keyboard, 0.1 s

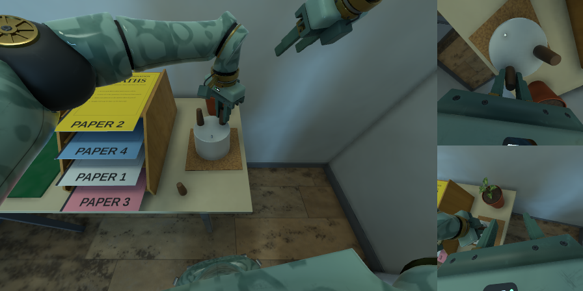R 175 138 404, -28 76 58, 91 2 41, 55. L 13 319 363, -2 100 2, -68 -2 73, 22. Base. Head -10 53. Camera 455, 0 80 61, 100 0 0

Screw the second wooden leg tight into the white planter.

L> e11 x22
